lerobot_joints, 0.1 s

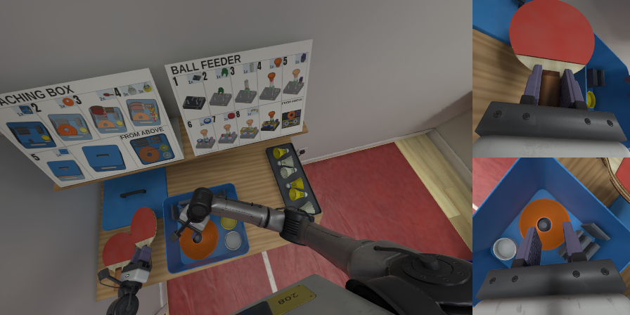R joints 16 1 -56 94 48 -84 105, 286 146 1024, -32 52 -79, 73 67 14, 36. L joints -4 68 -70 107 -83 -43 -15, 279 346 975, 86 -29 -42, -8 -89 46, 29. Torso joints 618. Base. Head -21 67. Camera 215 -20 1743, 37 -14 -92, -35 -94 0
{"right_j1.pos": 16.4, "right_j2.pos": 1.2, "right_j3.pos": -56.0, "right_j4.pos": 94.2, "right_j5.pos": 48.0, "right_j6.pos": -84.3, "right_j7.pos": 104.8, "right_grip.pos": 38, "left_j1.pos": -3.9, "left_j2.pos": 68.1, "left_j3.pos": -70.1, "left_j4.pos": 107.3, "left_j5.pos": -83.0, "left_j6.pos": -43.4, "left_j7.pos": -15.2, "left_grip.pos": 31, "t1.pos": 618.1, "forward.pos": 0.0, "left.pos": 0.0, "turn_left.pos": 0.0, "pan.pos": -20.5, "tilt.pos": 66.6}

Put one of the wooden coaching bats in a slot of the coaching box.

{"right_j1.pos": 19.9, "right_j2.pos": 5.6, "right_j3.pos": -55.6, "right_j4.pos": 102.0, "right_j5.pos": 48.2, "right_j6.pos": -78.8, "right_j7.pos": 91.8, "right_grip.pos": 38, "left_j1.pos": -2.4, "left_j2.pos": 69.4, "left_j3.pos": -68.4, "left_j4.pos": 114.0, "left_j5.pos": -83.4, "left_j6.pos": -41.6, "left_j7.pos": -7.8, "left_grip.pos": 12, "t1.pos": 618.1, "forward.pos": 0.0, "left.pos": -0.1, "turn_left.pos": 0.0, "pan.pos": -20.6, "tilt.pos": 66.6}
